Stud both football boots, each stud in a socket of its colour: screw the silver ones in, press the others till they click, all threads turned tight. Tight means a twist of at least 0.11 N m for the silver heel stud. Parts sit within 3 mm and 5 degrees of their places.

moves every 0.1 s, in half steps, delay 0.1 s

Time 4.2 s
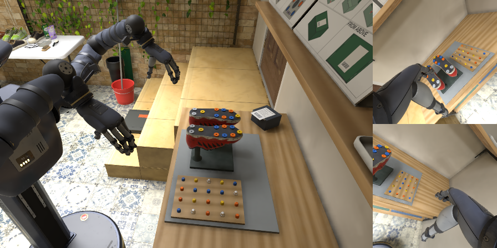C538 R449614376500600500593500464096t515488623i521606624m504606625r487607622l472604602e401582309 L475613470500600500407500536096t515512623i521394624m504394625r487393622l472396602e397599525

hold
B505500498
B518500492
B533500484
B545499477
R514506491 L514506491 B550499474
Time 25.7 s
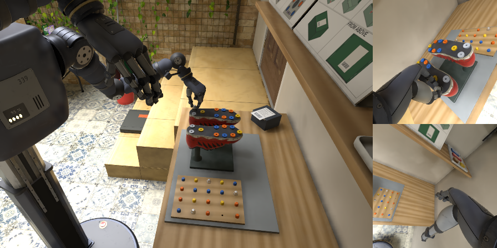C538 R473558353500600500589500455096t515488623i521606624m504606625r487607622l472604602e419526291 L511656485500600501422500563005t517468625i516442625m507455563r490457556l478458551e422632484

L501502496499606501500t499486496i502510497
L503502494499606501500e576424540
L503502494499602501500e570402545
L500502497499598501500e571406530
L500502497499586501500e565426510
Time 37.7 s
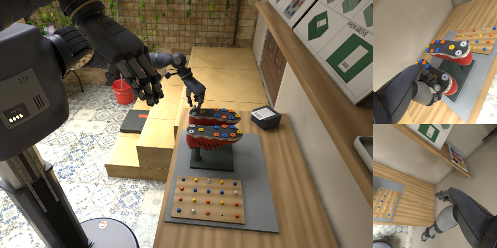C538 R474558353500600500589500455096t515488623i521606624m504606625r487607622l472604602e419526291 L510657485500600500415500552012t515472624i516434625m506457573r490459564l479462558e412608504

L501500499500404500500l500499501e484560459
L501500499500402500500r500501501
L503500500500402500500
L501500501500402500500
L501502501501400501500
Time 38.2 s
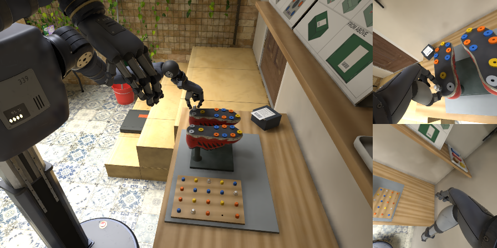C538 R474558353500600500589500455096t515488623i521606624m504606625r487607622l472604602e419526291 L510657485500600500406500465012t515472624i516434625m506457574r490460566l479461559e410624493

L500502500501400501500
L500500500501408501500t500495500i500504500
L500500497500424503500
L499502499500450503500t500495500i500504500
L499502501500478503500t500495500i500505500
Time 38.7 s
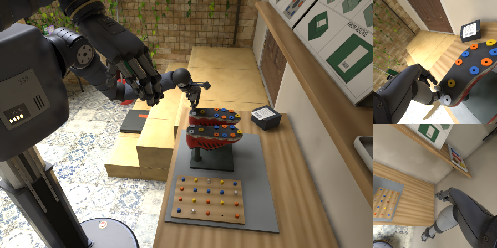C538 R474558353500600500589500455096t515488623i521606624m504606625r487607622l472604602e419526291 L511657485501600500465500406007t515469625i516436625m506457574r490460566l479461559e426635477

Lt500498500
Li500501499
Lt500494498i500505498m500500499r500500499
L500500500500502500500t501489496i501508497m500500497r500500497l501500497
L500500500500506500500t501487496i502510497
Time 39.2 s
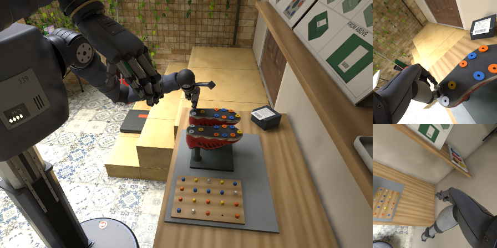C538 R474558353500600500589500455096t515488623i521606624m504606625r487607622l472604602e419526291 L511657485500600500474500403004t515467625i516439625m506457574r490460566l479461559e429636476

L500500500500520500500t501488496m500500497r500500497e482490519
L499498501500542500500m500500497r500500497l501500498
L499500501500566500500i501510497m500500497l501500498
L500500500500584500500m500500497r500500497l500500498
L500500500500596500500
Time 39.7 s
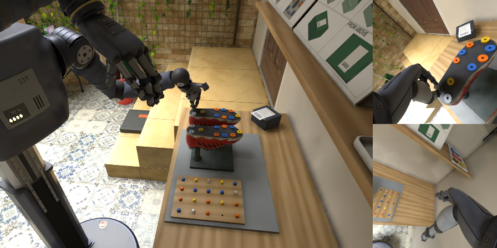C538 R474558353500600500589500455096t515488623i521606624m504606625r487607622l472604602e419526291 L510657485500600500446500416003t516466624i516440625m506456569r490460561l479461555e421633482

L499500501500600500500m500500497r500499497l500500498
L500500500499600499500
L500500500499598499500t500490497m500500497r500499498l500499498
L500500500500598500500
L500500500500596500500
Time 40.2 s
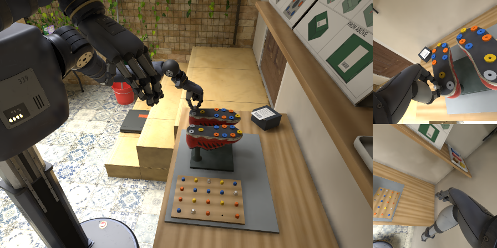C538 R474558353500600500589500455096t515488623i521606624m504606625r487607622l472604602e419526291 L510657485500600500400500492003t516466624i516439625m507456565r490459557l479460552e408619497

L500500500499594499500m500499499r500499499l500499499
L500500500497594500500e544470518
L500500500499594501500
L499500499500598500500t499490497r499498499l500499500
L499500499500600500500
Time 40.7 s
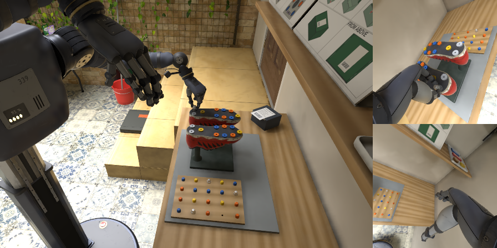C538 R474558353500600500589500455096t515488623i521606624m504606625r487607622l472604602e419526291 L510657485500600500431500572003t516466624i516439625m507455563r490458556l478459551e418607505

L500500497500600500500
L500500497500598500500
L500500497500594500500
L500498500500588500500t500492498i501507498
L500498500500576500500t500497499i500502499
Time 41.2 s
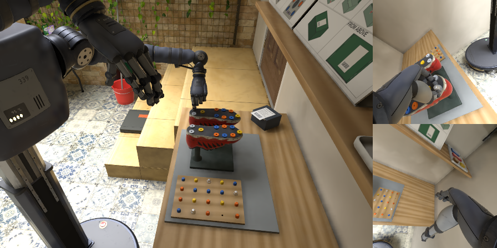C538 R474558353500600500589500455096t515488623i521606624m504606625r487607622l472604602e419526291 L510657485500600500516500599004t515466624i516440625m507455563r490457556l478458551e442597503

L500498500500558500500t500501500i500499500
L499500499500530500500t500502500i500498500
L499500499500498500500t500504500i500497500
L497500500500464500500
L497500500500438500500t500503500m500500501r500501501l500500501
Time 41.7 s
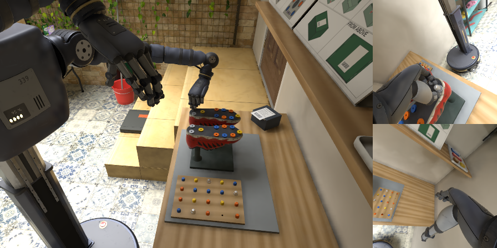C538 R474558353500600500589500455096t515488623i521606624m504606625r487607622l472604602e419526291 L511657485500600500553500585008t515469624i516437625m507455563r490457556l478458551e451596499

L499502499500424500500m500500502r500502504l501502503
L500500497500418500500i500499500m500501507r500501503l501503504
L500500500500410500500m500501505r500501506l500501504
L499500501500402500500m500502505l500501503
L499498501501398499500m500501504
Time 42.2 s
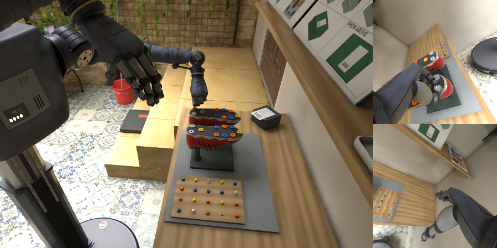C538 R474558353500600500589500455096t515488623i521606624m504606625r487607622l472604602e419526291 L511657485500600500485500599011t515472624i515435625m507456569r490459560l478460555e434599505

L500498500501396499500r500500502l501500502e410520504
L500498500499400499500r500500502l501500502e422532491
L500498497499402499500m500499502r500500502e437568464
L501500499500402500500l500500502e454572456
L503500497500402500500r500501501
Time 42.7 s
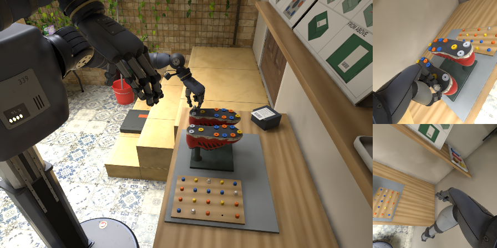C538 R474558353500600500589500455096t515488623i521606624m504606625r487607622l472604602e419526291 L510657485500600500411500545011t515472624i515434625m507457573r490459565l479461558e411610503

L501500499500402500500
L501502499500400500500l501500500e515566447
L500502500500396500500
L500500500501392501500
L501500499501396501500t500495500i500504500
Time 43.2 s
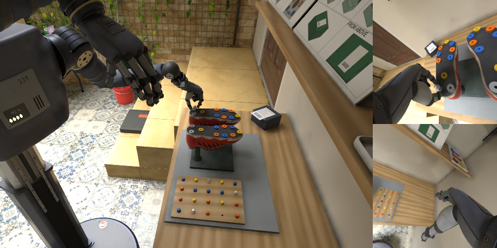C538 R474558353500600500589500455096t515488623i521606624m504606625r487607622l472604602e419526291 L510657485501600499411500455011t515472624i515434625m507457574r490460566l479461560e411627490

L501500499501412501500
L501502499500434503500t500495500i500504500
L500500500500464503500t500496500i500505500e536506482
L499500501501488501500t500501500
Lt500497499i500503499
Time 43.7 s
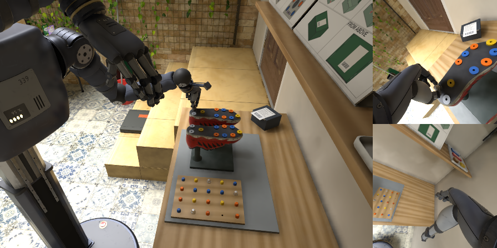C538 R474559352500600500589500455096t515488623i521606624m504606625r487607622l472604602e419526291 L511657485501600500461500408005t515467625i515438626m507457574r490460566l479461560e425636477

Lt501492498i501506498m500500498r500500498l500500499
Lt501487496i501509496m500500497r500500497l500500497
L499500499499506501500m500500497r500500497l501500497
L499500499500514500500t501487496i502511496m500500497r500500497
L499500501500536500500t501489497m500500497r500500497l501499498
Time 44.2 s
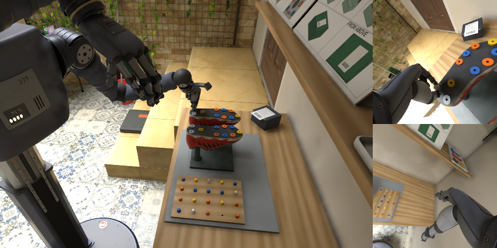C538 R474558353500600500589500455096t515488623i521606624m504606625r487607622l472604602e419526291 L510657485500600500461500408003t515466624i516440625m507456571r490460563l479461557e425635478

L499500501500560500500m500500497l500500498
L499500501500584500500i502511497m500500497r500500497l500500498e437464553
L500500500500600500500m500500497l500500498
L500500500500606500500
L500500500500606500500m500500497r500499498l500499498
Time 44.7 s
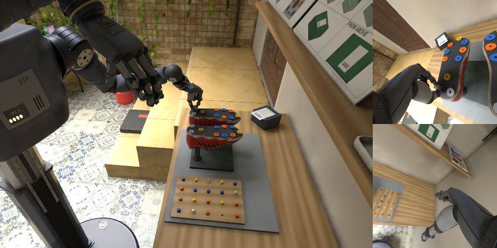C538 R474558353500600500589500455096t515488623i521606624m504606625r487607622l472604602e419526291 L510657485500600500414500448003t516466624i516440625m507456567r490460559l479460554e413628489

L500500500499602499500
L499502499499598499500
L500500500499598499500m500499498r500499499l500499499
L500500500499598501500e544462523
L500502500499600501500
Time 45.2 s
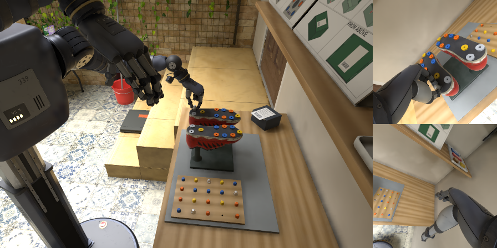C538 R474558353500600500589500455096t515488623i521606624m504606625r487607622l472604602e419526291 L510657485500600501408500540003t515465624i516439625m507456563r490459557l478459552e410610503

L499502499500604500500r500498499
L499500499500606500500
L500502497500608500500
L500502497500604500500
L499500499500596500500
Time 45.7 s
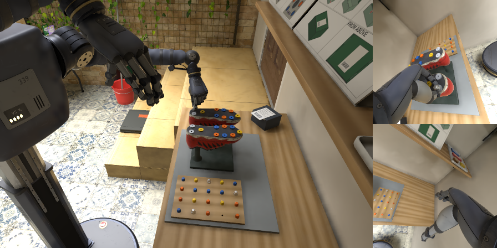C538 R474558353500600500589500455096t515488623i521606624m504606625r487607622l472604602e419526291 L510657485500600501482499598004t515466624i516440625m507455562r490457556l478459551e432602504

L499500499500588500500t500493498i500506498
L500500500500578500500t500499500i500501500
L500500500500554500500t500501500i500498500
L499500499t500503500i500498500
L497500500500488500500t500504500i500497500
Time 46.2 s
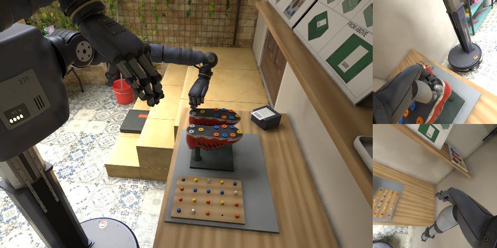C538 R474558353500600500589500455096t515488623i521606624m504606625r487607622l472604602e419526291 L511657485501600500554500584006t515467625i516438626m507455562r490457556l478459551e451596499

L497500500500456500500i500497500
L499500499500434500500t500503500m500500502r500501502l500501501
L500500497500422500500m500502507r500503503l500501504
L499500499500416500500m499501509r500502506l500501503
L500500500500408500500m499502505r500501504l501501505
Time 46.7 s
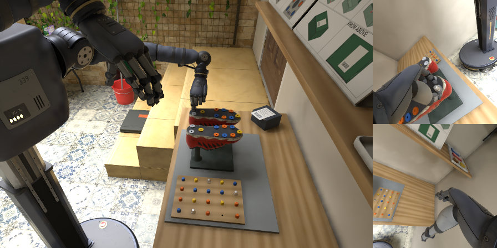C538 R474558353500600500589500455096t515488623i521606624m504606625r487607622l472604602e419526291 L510657485500600500514500599012t515472625i516435625m507456565r490459558l478460553e441596504

L500500503500398500500m499500504l501501504
L499498501500394497500i499500500m500500502r500500502l501501504e401530504
L499498499500394497500m500500502l500500502
L499498499499398499500m500499502r500500502e427552477
L501498499499402499500r500500502l500500501e446578456
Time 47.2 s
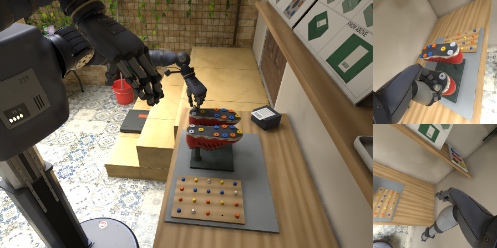C538 R474558353500600500589500455096t515488623i521606624m504606625r487607622l472604602e419526291 L510657485500600501428500569011t515472625i515435626m506457572r490460563l479461559e416604506

L503500497500404500500e465568455
L503500497500404500500r500500502
L501502499500402500500m500500501
L500502500500396500500
L500500500500394500500
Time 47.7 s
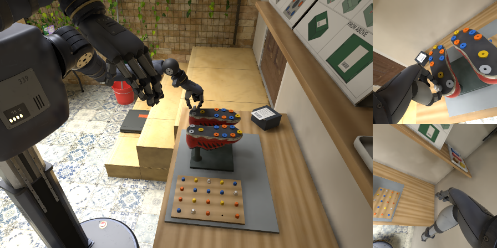C538 R474558353500600500589500455096t515488623i521606624m504606625r487607622l472604602e419526291 L510657485500600500401500485012t515472625i515434626m506457574r490460566l478461560e408622495

L501500499501394501500
L501500499500402503500t500494500i501506500
L501502499500418503500
L501502499500446503500t500495500i501506500
L499500499501476501500t500495500i500502500
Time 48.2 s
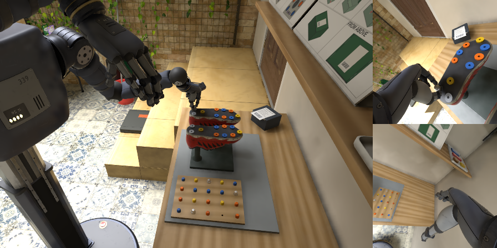C538 R474558353500600500589500455096t515488623i521606624m504606625r487607622l472604602e419526291 L511657485501600500452500412006t515468625i516438626m506457574r490460566l478461560e422635479

L497500500501494501500t500496499i500505499m500500499
Lt501492497i501509497m500500497r500500498l500500498
Lt501489496i502513495r500500497l501500497
L500500500499502501500m500500497
L499500499499506501500i502511496m500500497r500500497l501499497
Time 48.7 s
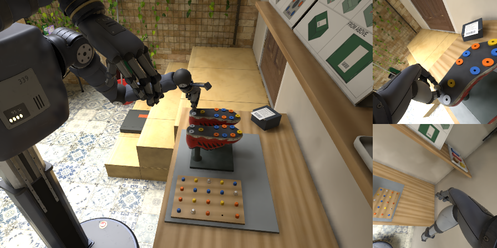C538 R474558353500600500589500455096t515488623i521606624m504606625r487607622l472604602e419526291 L511657485501600500462501408003t515467624i516440626m506457572r490460564l479461558e425636476

L497500500500522500500m500500497r500500497
L497500500500546500500m500500497l500500498
L497500500500570500500m500500497r499500497l500500498e444472549
L500500500500592500500
L500500500500604500500m500500497r500499497l500499498
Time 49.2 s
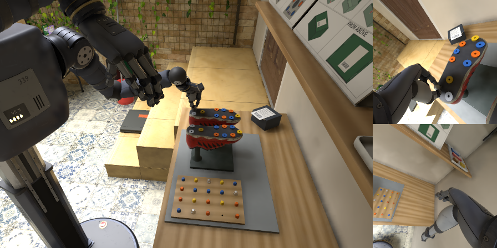C538 R474559352500600500589500455096t515488623i521606624m504606625r487607622l472604602e419526291 L510657485500600500434500425003t516466624i516440625m506456568r490460560l479460554e418633483

L497500500500606500500
L497500500499604499500m500500497r500499498l500499498
L499500499499602499500
L500500500499598499500
L499500501500596500500m500499499r500499499l500499499
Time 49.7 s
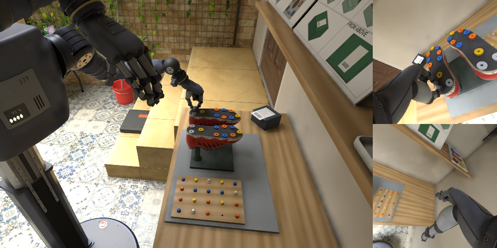C538 R474558353500600500589500455096t515488623i521606624m504606625r487607622l472604602e419526291 L510657485500600500401500512003t515466624i516440625m506456564r490459557l478459551e408616499

L500500500500598500500e550468518
L500500500500602500500
L499500499500606500500
L499500499500606500500
L499500499499606501500
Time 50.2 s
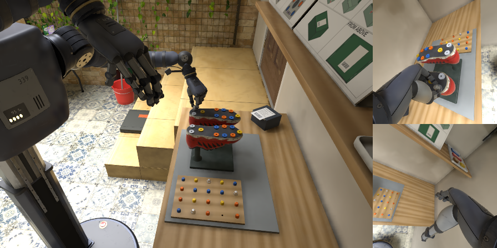C538 R474558353500600500589500455096t515488623i521606624m504606625r487607622l472604602e419526291 L510657485500600501452499588004t515466624i516440625m507455563r490458556l478458551e423606504

L499500499499600501500
L499500499500594500500t501491497i501510497r499499500
L499500499500584500500t500496499i500504499r500499500
L499498501500570500500t499500500i500499500r500501500
L500498500500542500500t499502500i500498500r500501500
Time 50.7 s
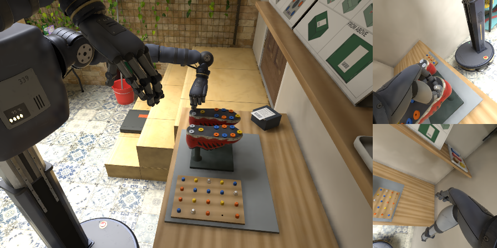C538 R474558353500600500589500455096t515488623i521606624m504606625r487607622l472604602e419526291 L510657485500600500539500592004t515467624i516440625m507455563r490457556l478458551e448597500

L499500499500510500500t500503500i500497500
L497502500500476500500t500503500i500497500
L499500501500446500500t500503500m500500501
L499500499500426500500m500500502r500501504l500501501
L500500497500416500500i500499500m500501507l500501504
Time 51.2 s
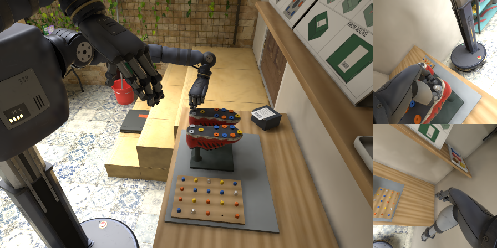C538 R474558353500600500589500455096t515488623i521606624m504606625r487607622l472604602e419526291 L510657485500600500538500593010t515471624i516436625m507455563r490458556l478458551e447596501

L499500499500410500500m500501505r500501507l501502507
L499500501501404499500m500502505
L499498501501398499500i499500500m500501504r500500504l500500503
L500498500499398499500r500500502l500500502
L500498500499398499500m500500502r500500502
